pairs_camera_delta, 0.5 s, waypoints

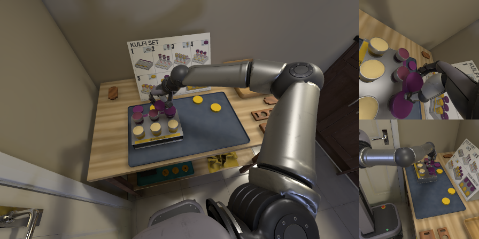R -86 -65 628, 0 57 82, -89 -38 26, 48, tips 13 6 105, 20 66 106, 5 66 105, -9 35 47. Base. Head -19 55. Camera 1424, 0 -57 -82

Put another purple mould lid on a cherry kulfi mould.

position x=-30 y=+9 z=-8 rotation rx=-0.1 ry=-0.1 rz=+0.8 grip=-15 thumb thumb_x=+1 thumb_y=+21 thumb_z=-2 index index_x=-1 index_y=-11 index_z=-1 middle middle_x=+0 middle_y=-10 middle_z=-2 ring ring_x=+0 ring_y=+0 ring_z=+1 | base forward=+0 left=+0 turn_left=+0.0 | head pan=+0.1 tilt=-0.1
